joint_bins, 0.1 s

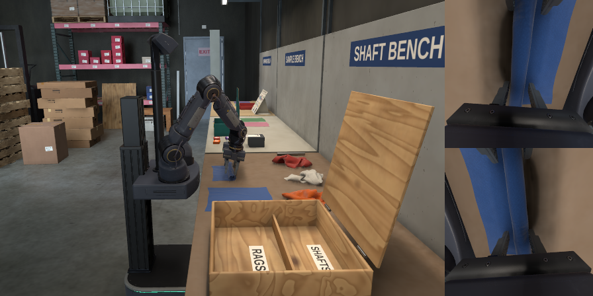R joints -20 36 6 113 -21 52 -47, 349 -65 826, -18 0 -98, 98 0 -18, 40. L joints -15 35 10 114 -25 53 -44, 349 77 826, -18 1 -98, -98 -2 18, 40. Torso joints 435. Base. Camera 295 -1817 1374, 1 97 -23, 100 -1 -1

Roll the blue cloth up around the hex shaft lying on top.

133 135 130 119 134 140 121 94 132 135 129 118 134 141 121 93 128 128 128 128
